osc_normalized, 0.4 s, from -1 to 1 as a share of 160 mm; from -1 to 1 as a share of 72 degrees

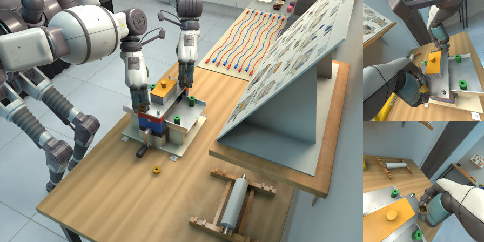R 666 -94 974, 0 0 -100, 51 -86 0, 14, tips 23 41 152, 35 77 154, 9 75 153. L 731 94 975, -1 0 -100, -53 85 1, 23, tips 21 -37 153, 34 -80 155, 9 -80 154. Base. Camera 1121 -715 1607, -32 65 -68, 89 45 1

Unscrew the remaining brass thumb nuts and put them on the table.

[0.000, 0.000, 0.000, 0.000, 0.000, 0.000, 1.00, -0.009, -0.020, 0.013, -0.001, 0.005, 0.006, -0.004, 0.012, 0.000, -0.004, -0.001, -0.004, 0.000, 0.000, 0.000, 0.98, 0.032, -0.219, -0.103, -0.019, 0.092, -0.045, -0.008, 0.086, -0.053, 0.000, 0.000, 0.000]
